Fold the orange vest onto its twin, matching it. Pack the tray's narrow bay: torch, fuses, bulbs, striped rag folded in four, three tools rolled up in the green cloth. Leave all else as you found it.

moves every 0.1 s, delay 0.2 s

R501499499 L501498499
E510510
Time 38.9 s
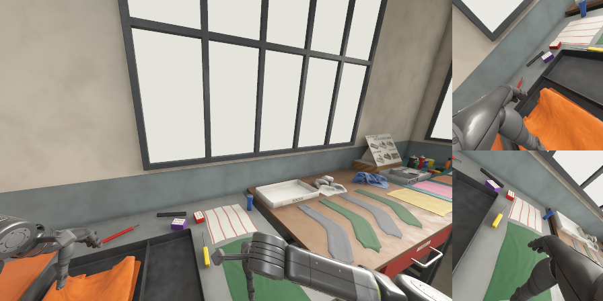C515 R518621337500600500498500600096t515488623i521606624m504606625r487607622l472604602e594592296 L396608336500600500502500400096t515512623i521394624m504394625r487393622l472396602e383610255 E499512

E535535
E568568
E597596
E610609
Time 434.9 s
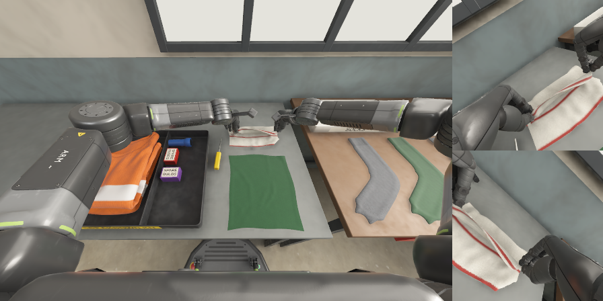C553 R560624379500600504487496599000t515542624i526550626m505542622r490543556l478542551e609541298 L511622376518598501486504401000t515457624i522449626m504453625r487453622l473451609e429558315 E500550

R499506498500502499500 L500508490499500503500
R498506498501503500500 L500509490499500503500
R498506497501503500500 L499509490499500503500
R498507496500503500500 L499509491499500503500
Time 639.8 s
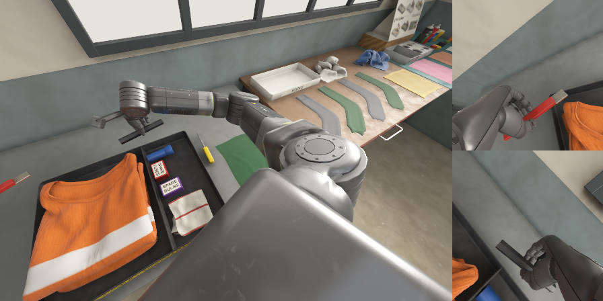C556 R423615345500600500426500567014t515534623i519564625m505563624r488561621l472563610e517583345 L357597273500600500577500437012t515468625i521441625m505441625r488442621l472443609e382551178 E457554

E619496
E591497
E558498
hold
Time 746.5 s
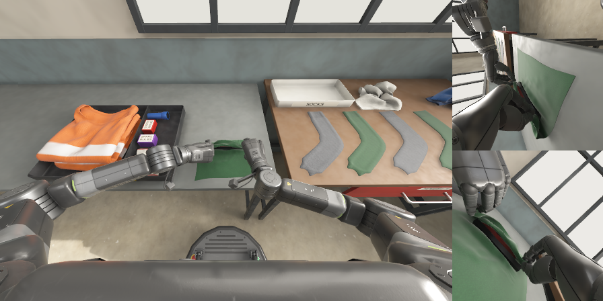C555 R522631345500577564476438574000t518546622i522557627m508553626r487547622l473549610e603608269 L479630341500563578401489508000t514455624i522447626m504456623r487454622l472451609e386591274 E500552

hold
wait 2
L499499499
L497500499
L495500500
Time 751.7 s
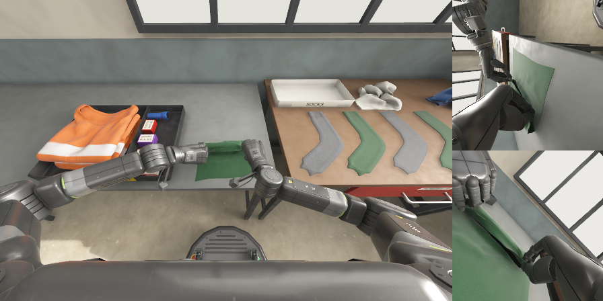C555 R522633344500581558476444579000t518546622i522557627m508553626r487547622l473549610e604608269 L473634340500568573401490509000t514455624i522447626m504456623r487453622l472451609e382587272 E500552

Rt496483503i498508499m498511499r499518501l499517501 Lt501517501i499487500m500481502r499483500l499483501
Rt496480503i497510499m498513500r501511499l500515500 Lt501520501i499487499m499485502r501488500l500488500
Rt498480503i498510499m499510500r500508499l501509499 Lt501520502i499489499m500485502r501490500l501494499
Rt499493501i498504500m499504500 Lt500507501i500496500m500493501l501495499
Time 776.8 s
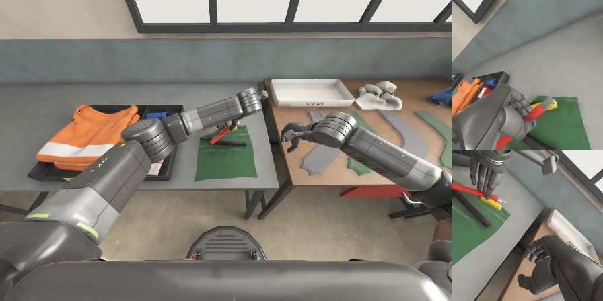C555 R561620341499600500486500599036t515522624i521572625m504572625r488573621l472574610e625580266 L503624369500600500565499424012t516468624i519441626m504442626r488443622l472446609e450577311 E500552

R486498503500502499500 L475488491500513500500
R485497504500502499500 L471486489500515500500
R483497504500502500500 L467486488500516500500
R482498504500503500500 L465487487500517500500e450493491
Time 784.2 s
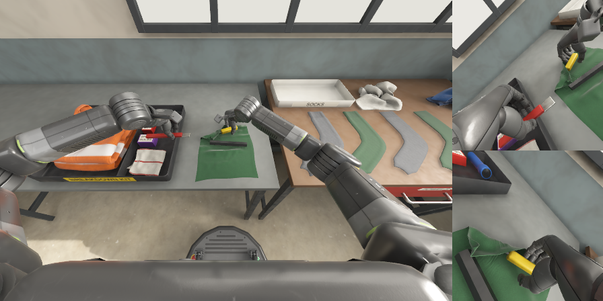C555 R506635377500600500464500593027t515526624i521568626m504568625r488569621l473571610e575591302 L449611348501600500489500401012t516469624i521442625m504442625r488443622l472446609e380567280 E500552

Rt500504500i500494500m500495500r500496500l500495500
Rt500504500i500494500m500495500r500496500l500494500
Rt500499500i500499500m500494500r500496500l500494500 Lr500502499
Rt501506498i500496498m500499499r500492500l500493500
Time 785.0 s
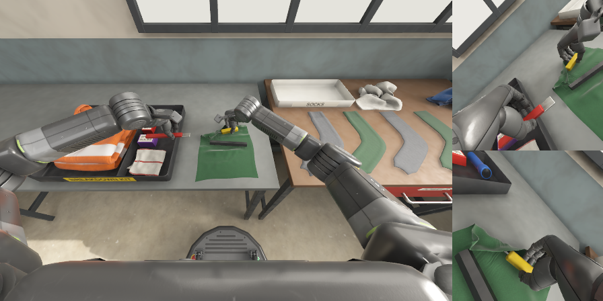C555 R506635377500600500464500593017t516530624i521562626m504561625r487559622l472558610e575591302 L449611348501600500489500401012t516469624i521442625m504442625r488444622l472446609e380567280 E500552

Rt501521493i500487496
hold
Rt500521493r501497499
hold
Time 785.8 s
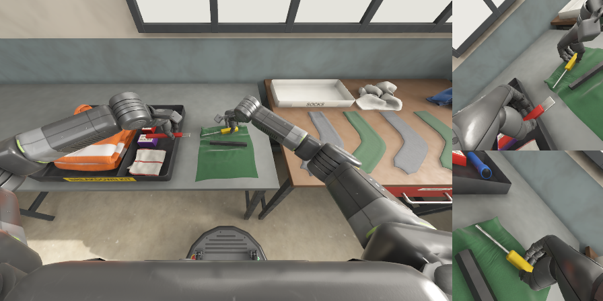C555 R506635377500600500464500593016t516531624i521562626m504561625r487559622l472558610e575591302 L449611348501600500489500401012t516469624i521442625m504442625r488444622l472446609e380567280 E500552

R502494498
R504492497500502501500
R507491494501504501500
R509493492501506500500
R510495492500508500500
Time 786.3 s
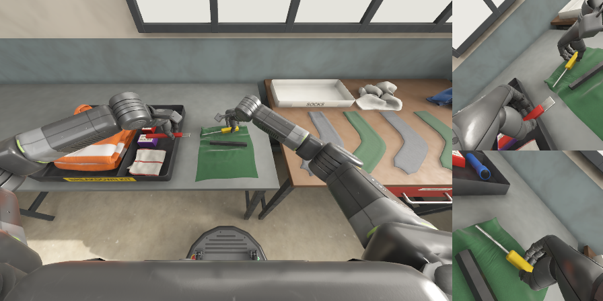C555 R507633376500600500466500594016t516531624i521562626m504561625r487559622l472558610e575591302 L449611348501600500489500401012t516469624i521442625m504442625r488444622l472446609e380567280 E500552

R510497492500509500500
R509498491500509500500
R509499490500508500500t499521493
R510499490500508500500
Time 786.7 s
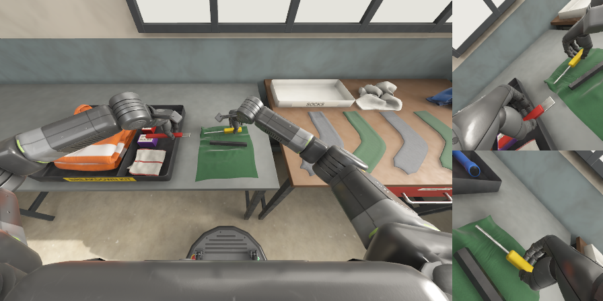C555 R510632373500600501476499597016t516531624i521562626m504561625r487559622l472558610e578592300 L449611348501600500489500401012t516469624i521442625m504442625r488444622l472446609e380567280 E500552

R510500489500508500500e508502496
R509501487499508500500 Lt500472489
R508502487499507500500
R507503489500505500500
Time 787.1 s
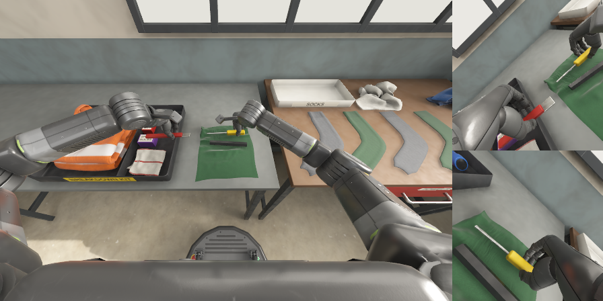C555 R514632369500600500488500599016t516531624i521562626m504561625r487559622l472558610e582594298 L449611348501600500489500401012t516469624i521442625m504442625r488444622l472446609e380567280 E500552

R504502493t498521493m501497499r501495498
R502500496500501500500
R501499498
hold
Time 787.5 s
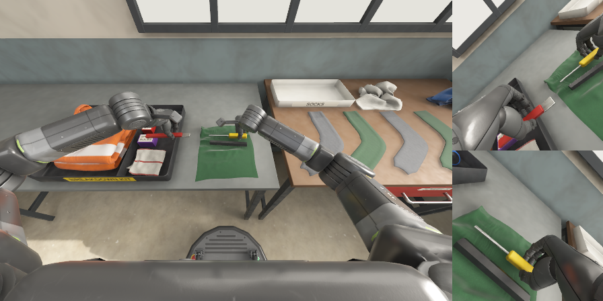C555 R516634366500600500493500600016t515531624i521562626m504561625r488559622l472558610e583595296 L449611348501600500489500401012t516469624i521442625m504442625r488444622l472446609e380567280 E500552

hold
R500500499
R500502499
R500503499
R500504499
hold
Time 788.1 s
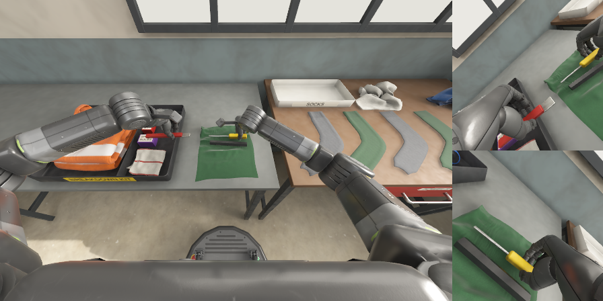C555 R516634366500600500493500600016t515531624i521562626m505562625r488559622l472558610e583596296 L449611348501600500489500401012t516469624i521442625m504442625r488444622l472446609e380567280 E500552

hold
R501499499
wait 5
Rt499514496i500492498m500498500r500497499
Rt500503499i500498499m500499500r500499500
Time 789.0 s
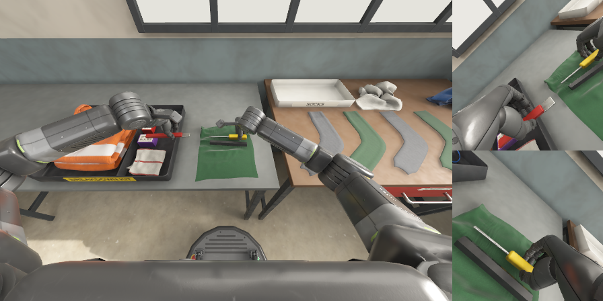C555 R516635366500600500493500600016t515531624i521562626m505562625r488559622l472558610e583596296 L449611348501600500489500401012t516469624i521442625m504442625r488444622l472446609e380567280 E500552

Rt500499500i500501500m500501500r500501500l500501500
Rt500499500i500501500m500502500r500501500l500502500
Rt500499500i500502500m500503500r500502500l500503500
Rt500498500i500503500m500503500r500503500l500503500
Rt500496500i500505500m500504500r500507500l500507500
Rt500497500l500508500
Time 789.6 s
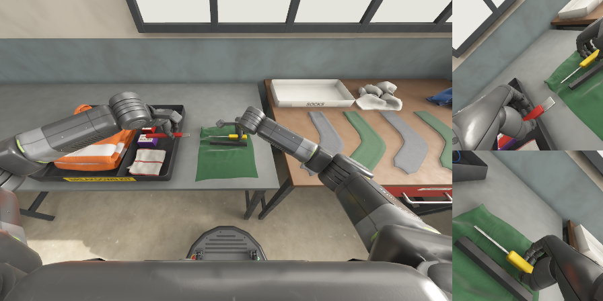C555 R516635366500600500493500600020t515528625i521564626m505564625r488561622l472560610e583596296 L449611348501600500489500401012t516469624i521442625m504442625r488444622l472446609e380567280 E500552

Rt500499500i500502500l500508500
hold
hold
hold
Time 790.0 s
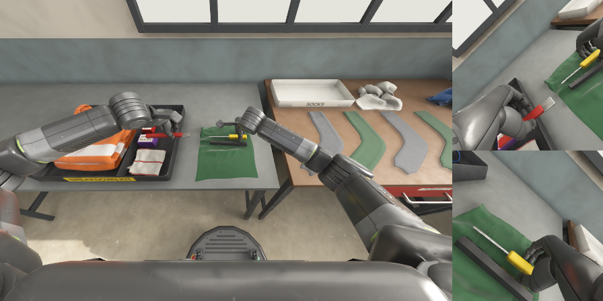C555 R516635366500600500493500600028t515525624i521568626m504567625r488568622l472570610e583596296 L449611348501600500489500401012t516469624i521442625m504442625r488444622l472446609e380567280 E500552

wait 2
R501496499
R501493499
R501490499500501500500 Lt499472489m500511495r501503499
R500488499
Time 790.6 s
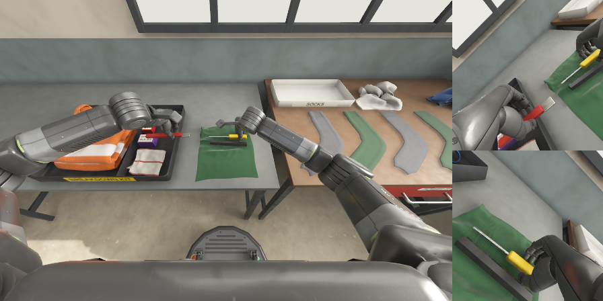C555 R516634366500600500493500600028t515525625i521568626m504568625r488568622l472571610e583596296 L449611348501600500489500401012t516469624i521442625m504442625r488444622l472446609e380567280 E500552

R500488499
R500491499
R501495499
R501497499
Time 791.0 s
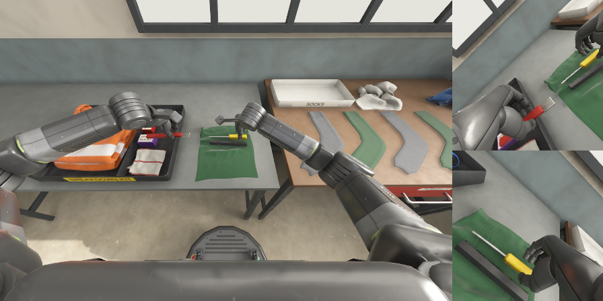C555 R516631366500600500494500600028t515525625i521568626m504568625r488568622l472571610e583595297 L449611348501600500489500401012t514469624i521442625m503442626r488444622l472446609e380567280 E500552

hold
hold
hold
R499499498500501500500t500496500i500504500m500505500r500505500l500504500 Lt501472489r500501500
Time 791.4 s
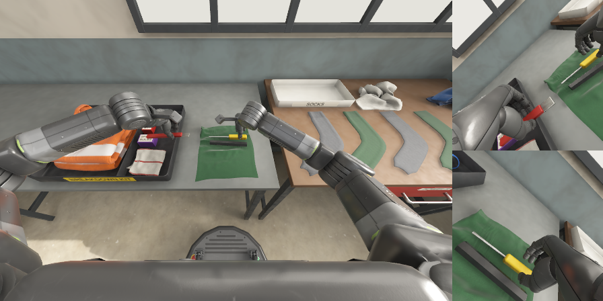C555 R516630366500600500494500600028t515525625i521568626m504568625r488568622l472571610e583595297 L449611348501600500489500401012t514469624i521442625m503442626r488444622l472446609e380567280 E500552

R497498498t500490500i500510500m500511500r500511500l500510500
R494497496500502500500t500485500i500514500m500515500r500513500l500514500
R492496496501503500500t500484500i500515500m500516500r500514500l500515499
R491497495r500511499
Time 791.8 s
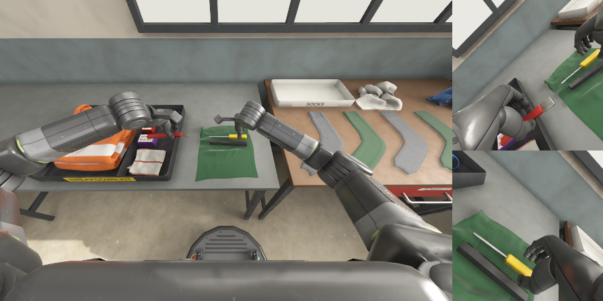C555 R515630365500600500495500600042t515519625i521576626m504576625r488576622l472578610e582595298 L449611348501600500489500401012t514469624i521442625m503442626r488445622l472446609e380567280 E500552

R491498494500503500500
R492499493
R492500493500503500500
R492501493500503500500 Lt502472489m502512493
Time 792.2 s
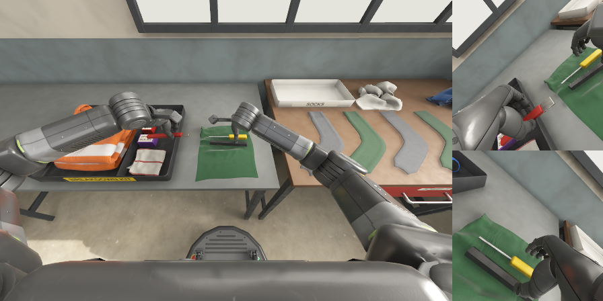C555 R511629363500600500499500600068t515506625i521588626m504589625r488589621l472591609e578595298 L449611348501600500489500401012t514469624i521442625m503442626r488445622l472446609e380567280 E500552

R493502493500503500500
R495503494
R497503495500501500500
hold
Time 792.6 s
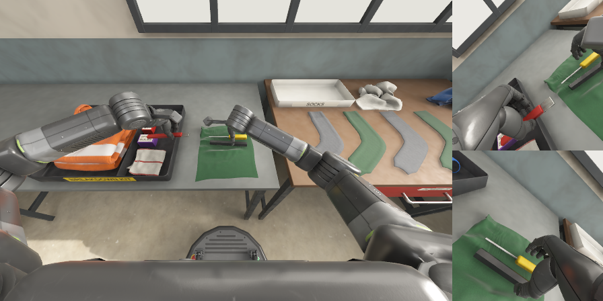C555 R508630361500600500503500600068t515505625i521588626m504589625r488589621l472591609e576597298 L449611348501600500489500401012t514469624i521442625m503442625r488445622l472446609e380567280 E500552

R500499499
hold
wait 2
R502502499
R503506499500499501500
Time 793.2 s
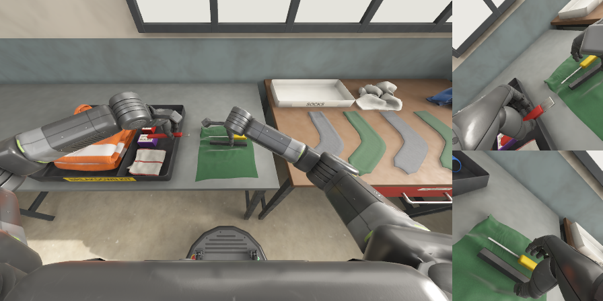C555 R507631360500600500503500600068t515505625i521588626m504589625r488589621l472591609e575597298 L449611348501600500489500401012t514469624i521442625m503442625r488445622l472446609e380567280 E500552

R504508498
R503507499500498501500
R502504499
Lt503472489m501513493r499500500
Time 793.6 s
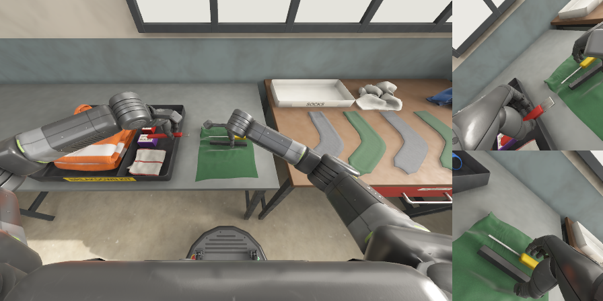C555 R508633360500600500502500600068t515505625i521588626m504589625r488589621l472591609e576598297 L449611348501600500489500401012t514469624i521442625m503442625r488445622l472446609e380567280 E500552

hold
hold
R501500499
R501501499
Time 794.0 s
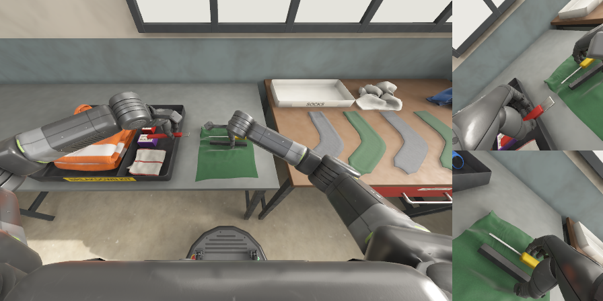C555 R508634360499600500501500600068t515505625i521588626m504589625r488589621l472591609e577599297 L449611348501600500489500401012t515469624i521442625m503442625r487445621l472446609e380567280 E500552

R501503500500500499500
R501504500
R501503499
hold
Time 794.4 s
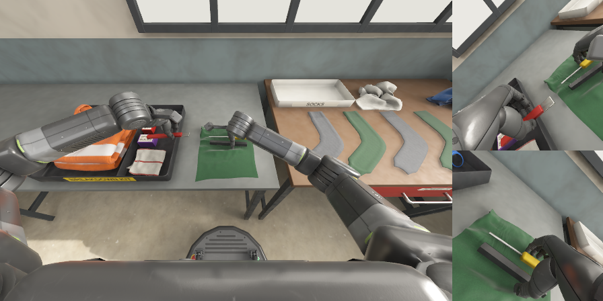C555 R508635361500600500501500600068t515505625i521588626m504589625r488589621l472591609e576599297 L449611348501600500489500401012t515469624i521442625m503442625r487445621l472446609e380567280 E500552

hold
hold
Rt500505500i500498500m500495500r500494500l500495500
R501499498
R501499497t500505500i500497500m500495500r500494500l500495500
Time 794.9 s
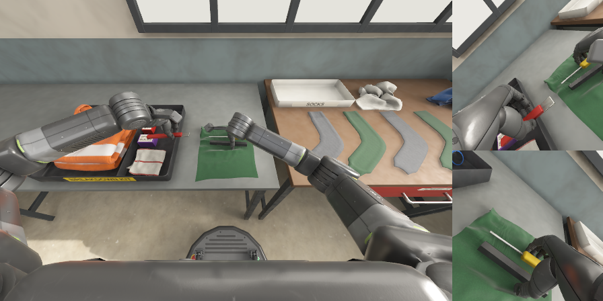C555 R508636360500600500501500600068t515506625i521588626m504589625r488589621l472590609e576599296 L449611348501600500489500401012t515469624i521442625m503442625r487445621l472446609e380567280 E500552

R501499496t500504500m500495500r500495500l500495500
R501498496t500504500i500497500m500495500r500495500l500494500
R501498496t500504500m500495500r500495500l500495500
R501499497501499500500t500504500i500497500m500495500r500495500l500495500
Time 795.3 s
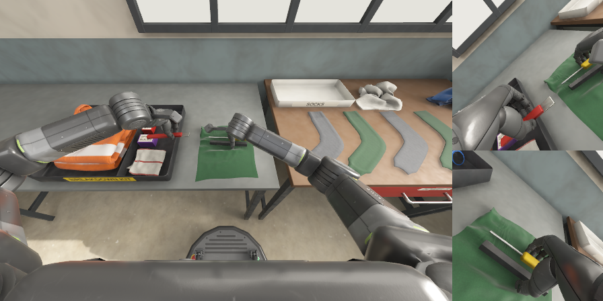C555 R508636359500600500501500600056t515512625i521585626m504582625r488581621l472582609e577599296 L449611348501600500489500401012t515469624i521442625m503442625r487445621l472446609e380567280 E500552

R501499497t500504500i500497500m500495500r500495500l500494500
R500499497t500504500i500496500m500495500r500495500l500495500
R500498497t500504500i500495500m499495500r500496500l500495500
Rt500504500i500494500m499494500r500496500l500495500
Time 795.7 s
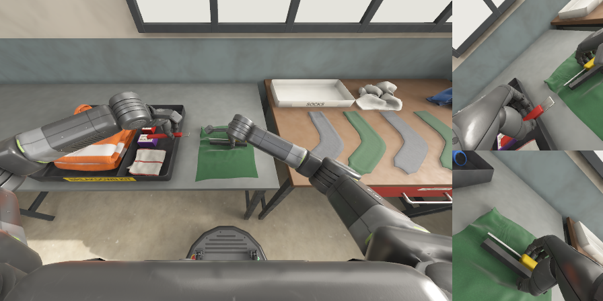C555 R508636358500600501500499600046t515517625i521580626m505575626r488574621l472574609e577600296 L449611348501600500489500401012t515469624i521442625m503442625r487445621l472446609e380567280 E500552

R501499498t500499500i500494500m500500499r500496500l500495500
Ri500493499r500499500l500495500
Ri500493499r500501500l500495500
Rt500508499i500496499m500497500r500499500l501501500
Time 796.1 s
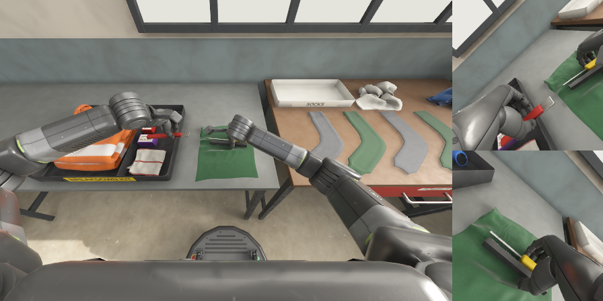C555 R508636358500600501500499600043t516516625i521573626m504573625r488570621l472568609e577600295 L449611348501600500489500401012t515469624i521442625m503442625r487445621l472446609e380567280 E500552

Rt500516498i499494499m500495500
Rt501524495i499490498m500493499r500498500l500503500
Rt502525494i499488497m500493498r500497499l500501500
Ri500487497l500499500
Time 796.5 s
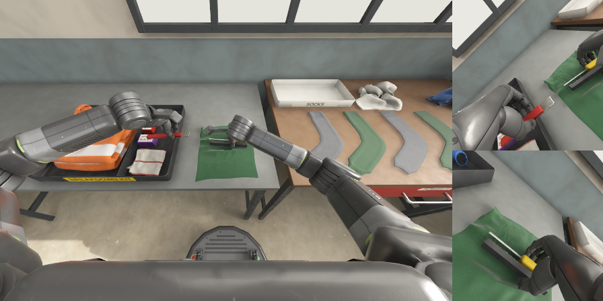C555 R508636358500600501500499600039t515518625i521573626m504572625r487571622l473568609e577600295 L449611348501600500489500401012t515469624i521442625m503442625r487445621l472446609e380567280 E500552

hold
hold
Rr500498500
hold
hold
